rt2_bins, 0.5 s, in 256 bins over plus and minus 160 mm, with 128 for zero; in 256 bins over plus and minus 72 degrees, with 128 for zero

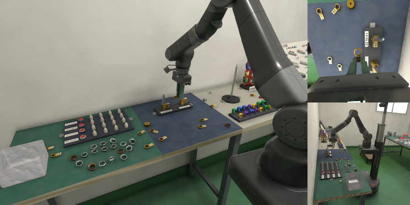R 601 133 923, -2 8 -100, 99 16 0, 13. Base. Camera -235 500 1358, 86 -23 -47, -27 -96 -3

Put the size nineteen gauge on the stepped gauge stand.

0 175 159 138 128 128 124 255 128 128 128
